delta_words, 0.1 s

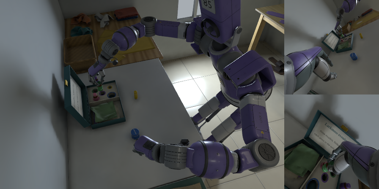R -285 819 888, 0 100 0, -94 0 -35, 9, tips 15 33 124, 24 53 125, 6 61 125, -10 43 56. L -32 783 432, -20 97 17, 75 26 -61, 13, tips 15 -27 124, 15 -67 126, 6 -44 74, -10 -40 66. Base. Camera 971, -3 72 69, 100 5 0

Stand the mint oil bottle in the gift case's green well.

R left 22 down 3 away 34 cw 3 close 9t502513496i498493497m500492497r500500500 L right 0 open 1t500500499i500499500m500500499r500501500 B500500500
